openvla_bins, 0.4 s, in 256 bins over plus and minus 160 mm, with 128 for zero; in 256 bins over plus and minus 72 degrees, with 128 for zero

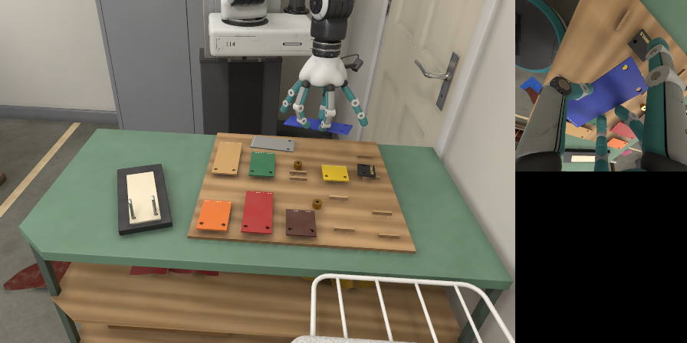R 140 -119 910, -3 87 49, -39 44 -81, 49, tips 0 -34 146, 99 -32 141, 18 27 145, -18 27 146, -94 -31 143. Base. Camera 540, 3 -82 -57

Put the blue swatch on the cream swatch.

51 146 97 131 151 141 55 128 128 128 127 128 128 128 128 128 128 128 128 130 129 129 128 128 128
